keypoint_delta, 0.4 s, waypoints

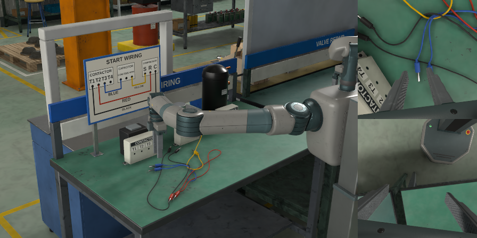R 817 810 2242, 0 100 0, -91 0 -42, 128. L -97 993 1997, 0 100 0, 37 0 -93, 42. Base. Camera 1066, 0 38 92, 100 0 0

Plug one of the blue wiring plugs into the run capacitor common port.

R501500500499500500499500500 L501556500493500515509501485 B500500500
